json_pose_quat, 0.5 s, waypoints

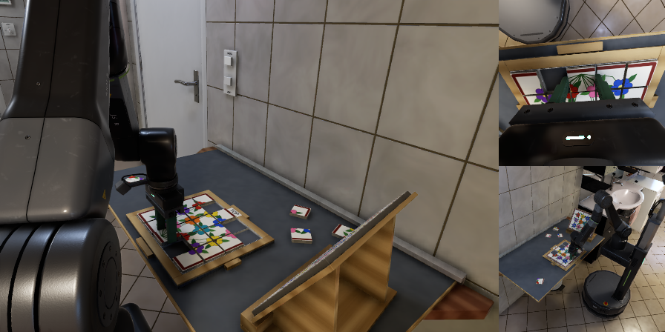R 314 349 41, 0 0 -100, -1 100 0, 51. Base. Camera 74 -270 500, 57 72 -40, 79 -61 4
{"arm": {"position": [0.314, 0.349, 0.041], "rotation": [0.001, 0.003, -1.000, 0.001], "gripper": 0.051}, "base": [0.000, 0.000, 0.000]}

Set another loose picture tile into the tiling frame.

{"arm": {"gripper": 0.066}}
